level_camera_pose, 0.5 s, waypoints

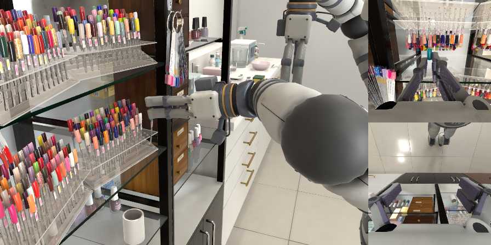R 258 178 785, 0 100 0, -38 0 -93, 120. L -56 209 671, -89 19 40, -41 0 -91, 10. Camera 1368, 0 34 94, 100 0 0
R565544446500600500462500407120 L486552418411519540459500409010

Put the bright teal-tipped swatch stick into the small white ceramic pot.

R558583449511599496462500408120 L485585418411521540459499409008
